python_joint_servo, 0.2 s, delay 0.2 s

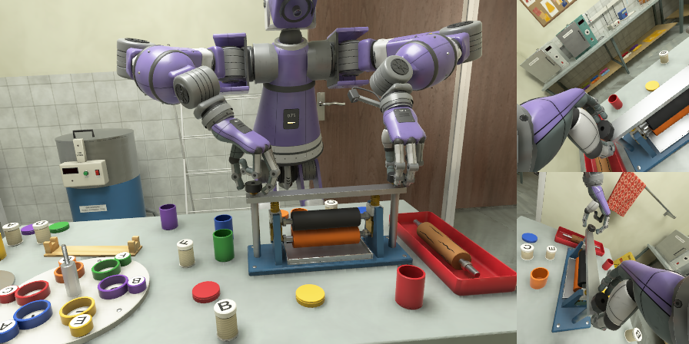R joints 121 51 -110 95 110 -42 -27, 534 -151 976, 0 0 -100, 48 88 0, 44, tips 15 17 124, 24 76 125, 6 76 125, -10 40 66. L joints 120 48 -109 114 52 -62 75, 534 143 975, 0 0 -100, -100 6 0, 44, tips 15 -18 124, 24 -76 125, 6 -76 125, -10 -40 66. Torso joints 456. Base. Camera 1190 -167 1190, -96 4 -28, 6 100 -5
right.servo_j([2.107, 0.893, -1.918, 1.666, 1.923, -0.724, -0.475])
right.gripper.move(0.044)
right.move_thumb(0.015, 0.017, 0.124)
right.move_index(0.024, 0.076, 0.125)
right.move_middle(0.006, 0.076, 0.125)
right.move_ring(-0.010, 0.040, 0.066)
left.servo_j([2.098, 0.836, -1.898, 1.984, 0.904, -1.076, 1.316])
left.gripper.move(0.044)
left.move_thumb(0.015, -0.018, 0.124)
left.move_index(0.024, -0.076, 0.125)
left.move_middle(0.006, -0.076, 0.125)
left.move_ring(-0.010, -0.040, 0.066)
torso.move(0.456)
base.move(0.000, 0.000, 0.000)

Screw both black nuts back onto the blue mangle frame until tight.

right.servo_j([1.901, 0.692, -1.618, 1.228, 2.191, -1.323, -1.417])
right.move_thumb(0.015, 0.018, 0.124)
left.servo_j([2.063, 0.596, -1.849, 1.864, 0.984, -1.603, 2.025])
left.move_thumb(0.015, -0.017, 0.124)
left.move_index(0.023, -0.077, 0.125)
